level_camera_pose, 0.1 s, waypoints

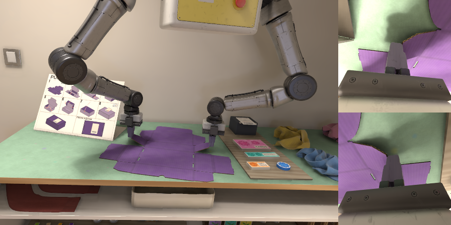R 223 420 957, 1 100 0, 99 -1 -11, 0. L -150 420 1001, -1 100 0, 99 1 -11, 0. Base. Camera 466, 2 29 96, 100 -7 0
R556605489501600500599499489000 L462605500499600500599501489000 B500500500

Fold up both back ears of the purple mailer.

R555604490500600500599500490000 L463604500500600500599500490000
